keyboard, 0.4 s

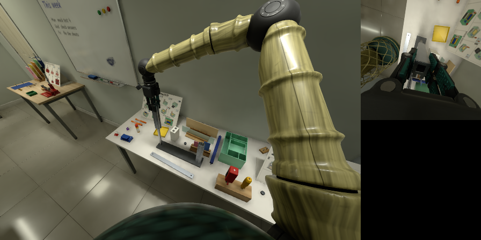R -160 430 606, 0 100 0, 46 0 89, 30. Base. Camera 826, 0 66 75, 100 0 0

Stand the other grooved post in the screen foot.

> f6 x30
